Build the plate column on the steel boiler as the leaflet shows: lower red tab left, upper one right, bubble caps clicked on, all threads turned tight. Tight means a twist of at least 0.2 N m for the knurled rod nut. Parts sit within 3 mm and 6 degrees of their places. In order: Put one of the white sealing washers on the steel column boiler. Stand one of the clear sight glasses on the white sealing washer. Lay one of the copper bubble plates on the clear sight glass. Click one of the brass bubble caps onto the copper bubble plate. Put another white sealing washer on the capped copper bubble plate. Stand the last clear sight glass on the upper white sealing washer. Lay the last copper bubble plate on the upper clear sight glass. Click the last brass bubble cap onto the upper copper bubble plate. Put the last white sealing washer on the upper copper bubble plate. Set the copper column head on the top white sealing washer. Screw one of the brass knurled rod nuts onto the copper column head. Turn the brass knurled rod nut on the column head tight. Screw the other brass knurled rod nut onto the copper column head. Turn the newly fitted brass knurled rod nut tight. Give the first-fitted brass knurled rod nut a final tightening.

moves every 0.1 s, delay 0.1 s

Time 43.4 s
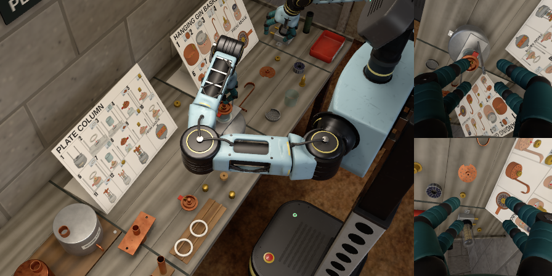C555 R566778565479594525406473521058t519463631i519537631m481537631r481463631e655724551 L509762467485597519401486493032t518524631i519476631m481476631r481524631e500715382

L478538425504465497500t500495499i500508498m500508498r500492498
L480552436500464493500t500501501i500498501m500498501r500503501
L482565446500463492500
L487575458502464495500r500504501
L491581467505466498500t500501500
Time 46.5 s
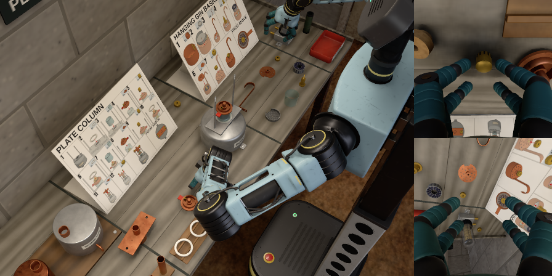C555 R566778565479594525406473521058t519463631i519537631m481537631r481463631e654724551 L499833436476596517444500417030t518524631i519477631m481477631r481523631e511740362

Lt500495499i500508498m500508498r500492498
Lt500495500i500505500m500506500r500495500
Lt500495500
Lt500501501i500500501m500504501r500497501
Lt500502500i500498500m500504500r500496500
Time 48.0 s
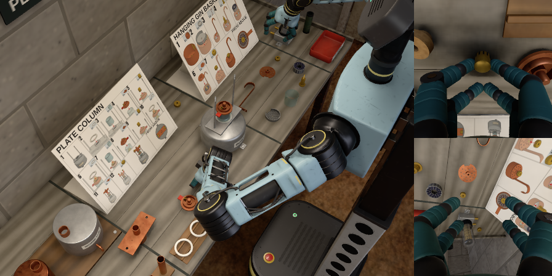C555 R566778565479594525406473521058t519463631i519537631m481537631r481463631e654724551 L499833436476596517444501417016t518516631i519483631m481493629r481509629e511740362

L501480500
L505466504499505500500
L512456511498511500500
L522449522498520501500t500494498i500511496m500502499r500498499
L532447533498527502500t500493498i500512496m500504499r500496499e488485515
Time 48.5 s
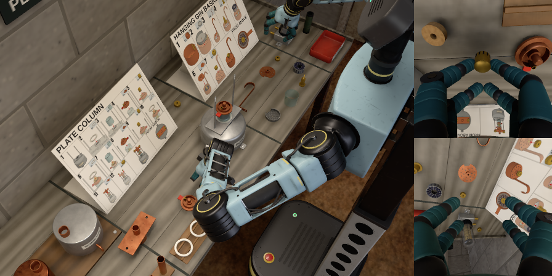C555 R566778565479594525406473521058t519463631i519537631m481537631r481463631e654724551 L501820439478596518436499423016t518516631i519483631m481493629r481509628e510735360

L540447540497534504500t500492497i500514495m500505498r500495498
L544447544497538505500t500490496i500515494m500506497r500494497
L545447546496542505500i500516494m500507497r500493497
L546447546495543505500t501489496i500517493m500507496r500492497
L546446546496544503500
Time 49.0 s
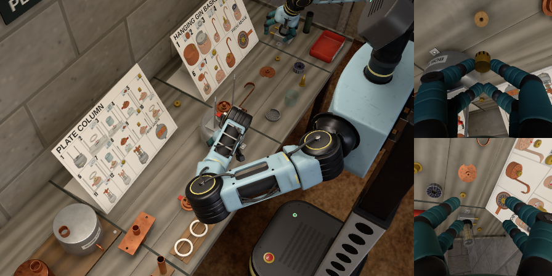C555 R566778565479594525406473521058t519463631i519537631m481537631r481463631e654724551 L517799457483596523407492464015t518515631i519484631m481495628r481507628e504731373

L545447546497543500500r500493497
L540449548499541495500
L533452549501538492500
L517459551502532491500
L500469550503526493500
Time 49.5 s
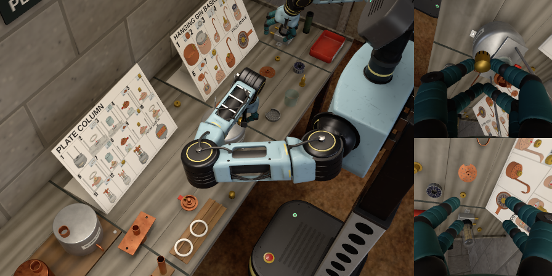C555 R566778565479594525406473521058t519463631i519537631m481537631r481463631e654724551 L532780476501596526402496517015t519515631i519484631m481495628r481507628e501724392

L481481547503517495500
L468492542
L463506534e504500521
L466516526501500500500
L475521516
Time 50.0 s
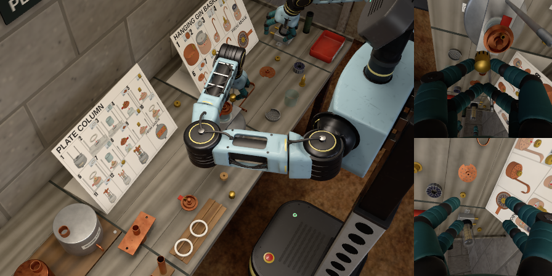C555 R566778565479594525406473521058t519463631i519537631m481537631r481463631e655724551 L522778493510596527405501532015t519515631i519484631m481495628r481507628e502723403

L485521508
L492516502
hold
hold
hold
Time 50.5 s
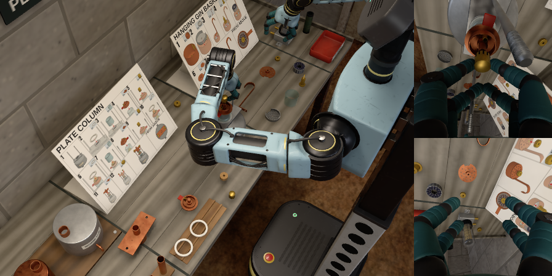C555 R566778565479594525406473521058t519463631i519537631m481537631r481463631e655724551 L518783495509596527405500532015t519515631i519484631m481495628r481507628e503726404

hold
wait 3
Lt499490496i501517493
L500499498i501517493
Li501517493
Li501517493
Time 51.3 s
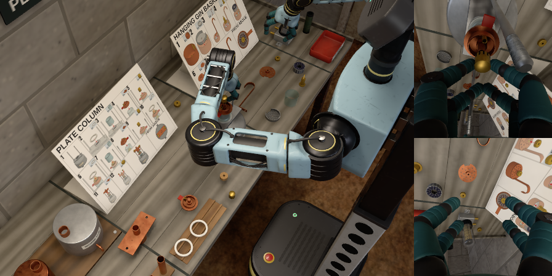C555 R566778565479594525406473521058t519463631i519537631m481537631r481463631e655724551 L518784495509596528405500531015t518515631i519484631m481495628r481507628e503726404

Li501517493
Li501517493
Li501517493
L501500498i501517493
L501500497i501517493
L502501496i501517493
L501502496i501518493
L501504497i501518493
L501506498i501518493
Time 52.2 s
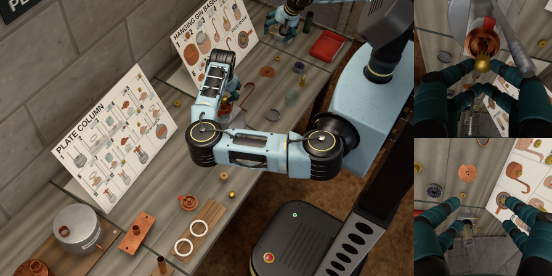C555 R566778565479594525406473521058t519463631i519537631m481537631r481463631e655724551 L518784494509596528405500531015t518515631i519484631m481495628r481507628e503726403

L501507499i501517493
L500507499
L500507498
L500508498
L500508498
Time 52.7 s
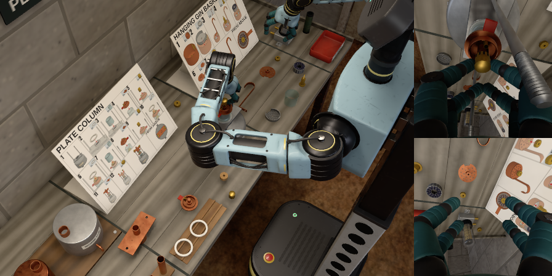C555 R566778565479594525406473521058t519463631i519537631m481537631r481463631e655724551 L518787495509596528405500531015t518515631i519484631m481495628r481507628e503727403

L501506498
L501504499
hold
hold
hold
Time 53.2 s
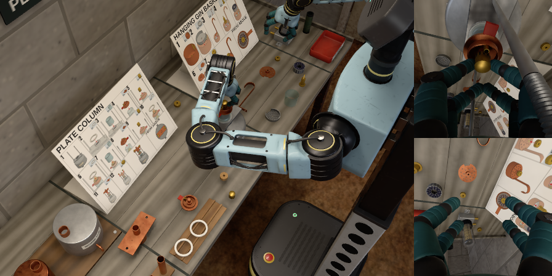C555 R566778565479594525406473521058t519463631i519537631m481537631r481463631e655724551 L518789495509596528405500531015t518515631i519484631m481495628r481507628e503728404

hold
Lt500495498i500509496m500504498r500497498
Lt500501500i500501500m500499500r500499500
Lt500502500i500498500m500498500r500502500
Lt500504500i500496500m500496500r500504500
Lt500505500i500494500m500491501r500509501
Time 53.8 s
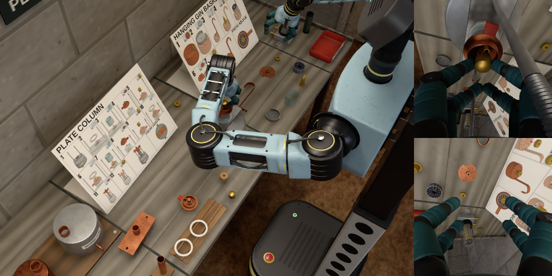C555 R566778565479594525406473521058t519463631i519537631m481537631r481463631e655724551 L518789495509596528405500531020t518518631i519482631m481492628r481508628e503728404

Lm500489502r500510502
Lt501502500i500498500m500490502r500509502
Lt501500500m500493502r500506502
L500497498i500501500r500504501
L500491498
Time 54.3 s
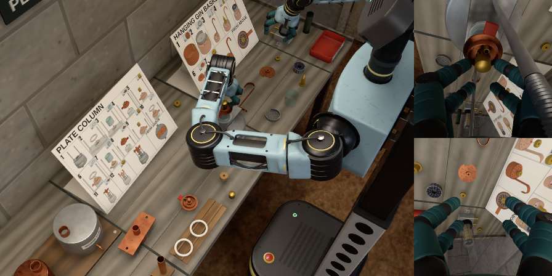C555 R566778565479594525406473521058t519463631i519537631m481537631r481463631e655724551 L518789495509596528405500531027t519522631i519478631m481481630r481519630e503728404

L501486498
L501484498m500499500
L501486498
L501490498r500501500
hold
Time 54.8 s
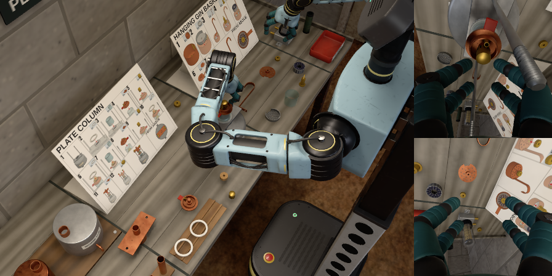C555 R566778565479594525406473521058t519463631i519537631m481537631r481463631e655724551 L519784494509596528405500531026t519521631i519479631m481479631r481520631e503726403

hold
Lt500495500i500505500m500504500r500496500
hold
Lt500495500i500505500m500504500
Lt500495500i500505500m500504500r500496500
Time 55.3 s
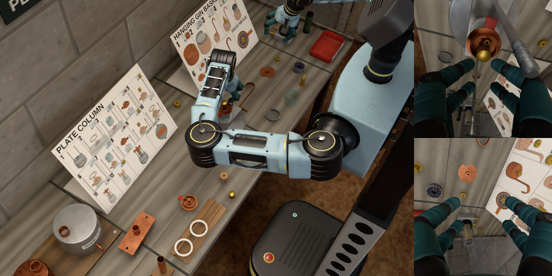C555 R566778565479594525406473521058t519463631i519537631m481537631r481463631e655724551 L519784494509596528405500531017t519517631i519483631m481483631r481518631e503726403

Lt500495500i500505500m500504500r500496500
Lt500495500i500505500m500504500r500496500
Lt500496500i500505500m500504500r500496500
Lm500504500r500496500
Lm500501500r500499500
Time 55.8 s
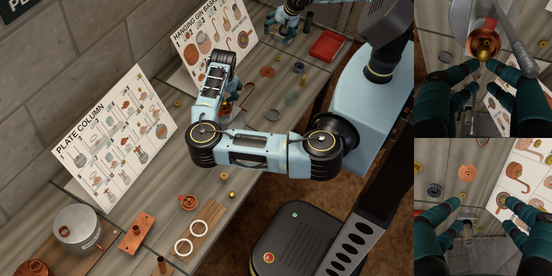C555 R566778565479594525406473521058t519463631i519537631m481537631r481463631e655724551 L519784494509596528405500531004t519510631i519490631m481489631r481512631e503726403

Lt500494497i500509496m500508497r500492497
L500501499t500499500i500501500m500502500r500498500
L500503499t500496499i500506498m500506498r500494498
L500506499t500494497i500510495m500509496r500491496
L501509498t500502501i500498501m500498501r500502501
L501510498r500503502
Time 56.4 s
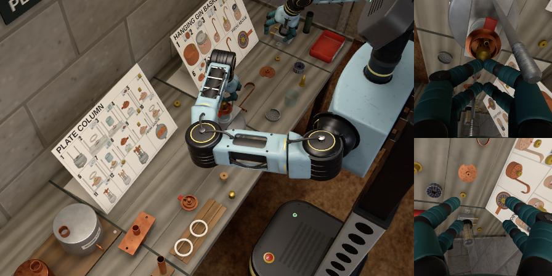C555 R566778565479594525406473521058t519463631i519537631m481537631r481463631e655724551 L518785494509596528405500531000t519506630i519494630m481494629r481506629e503727403

L501510498
L501511499i500495502
L500511499500500499500
L500508499t500508501i500487503m500494501r500506500
L500503499t500510501i500485503
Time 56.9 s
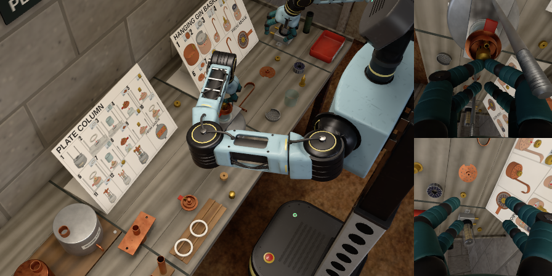C555 R567778565479594525406473521058t519463631i519537631m481537631r481463631e654724551 L519786494508596528405499531000t519508630i519494629m481490631r481510631e503727404

L501498499t500511501i500483503m500495500
L501493498t500503500i500482505r500502500
L502491498t500498500i500483505
Li500494502
Li500504500
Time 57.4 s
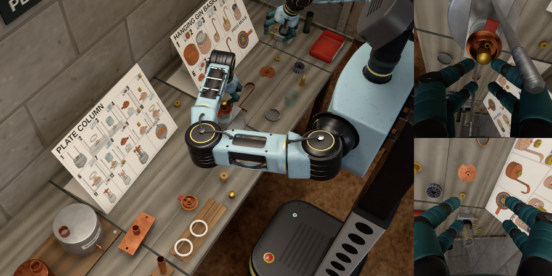C555 R566778565479594525406473521058t519463631i519537631m481537631r481463631e655724551 L519784494509596527405500531022t519517631i519478632m481485631r481515631e503727403

Li500507499
Li500506499
Li500504499
L500499498
L501494497
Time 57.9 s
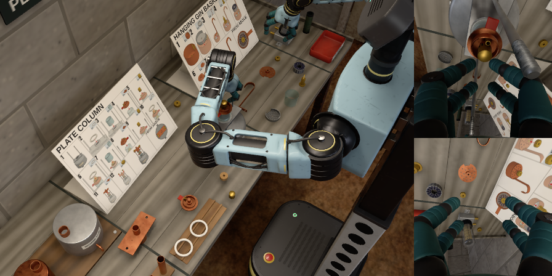C555 R566778565479594525406473521058t519463631i519537631m481537631r481463631e655724551 L519784494509596528405500531015t519515631i519484631m481485631r481515631e503727403

L503485496
L511479492
L522476484e496487491
L532480474t500512500i500489500m500488500r500512500
L539488463499501500500t500521500i500479500m500479500r500521500
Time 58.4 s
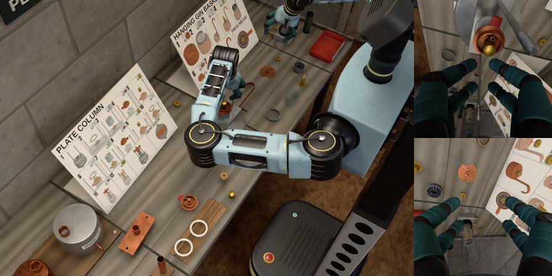C555 R566778565479594525406473521058t519463631i519537631m481537631r481463631e655724551 L523778492509596528405500531014t519515631i519484631m481485631r481515631e502723400

L537498452498502502500
L529508442497502504500
L513519435494503507500
L496529431489504509500
L481535430485505510500
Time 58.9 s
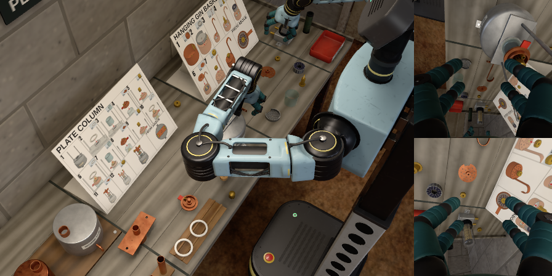C555 R566778565479594525406473521058t519463631i519537631m481537631r481463631e655724551 L533779472504597525406495533055t519536631i519464631m481465631r481535631e501723386

L472538431482506508500
L467540431483506504500e506499455
L465541431486507501500
L464541430490507500500
L465541429495507500500
